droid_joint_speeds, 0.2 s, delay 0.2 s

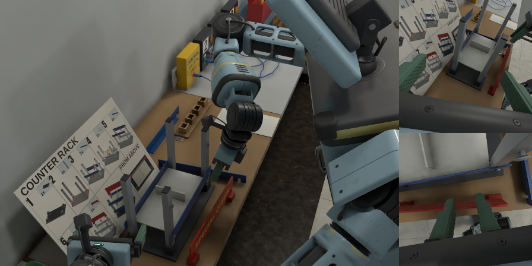R joints 113 20 -106 128 -113 83 123, 365 -49 151, 32 -1 -95, -20 -98 -5, 30. L joints 63 32 -6 76 -80 101 -64, 551 266 264, 5 -91 -40, -100 -5 -1, 110. Torso joints 467. Base. Camera 294 826 986, 10 -78 -62, -99 -13 -1

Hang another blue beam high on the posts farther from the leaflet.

[-0.04, 0.76, -0.30, 0.31, -0.43, -0.30, -0.39, 0.76, 0.01, 0.00, 0.00, 0.01, 0.00, 0.00, 0.01, 0.00, -0.003, 0.000, 0.000, 0.00]
